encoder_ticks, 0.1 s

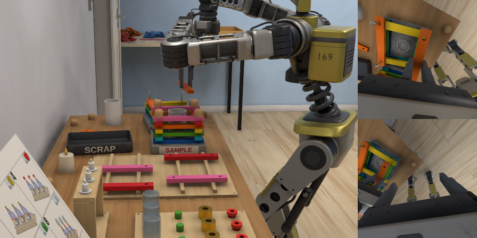R joints 104 20 -85 97 -75 98 -101, 403 -30 243, 0 0 -100, 0 -100 0, 110. L joints 81 39 -75 111 87 -101 23, 403 132 148, 0 0 -100, -74 -67 0, 21. Torso joints 368. Base. Camera -416 1614 509, 48 -83 -28, -87 -50 1
3232,2275,1084,3151,1189,3166,895,110,2973,2488,1192,3309,3037,897,2315,21,368,0,0,2048

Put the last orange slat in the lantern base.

3232,2276,1084,3152,1189,3165,895,110,2959,2484,1184,3306,3019,912,2313,0,369,0,0,2048
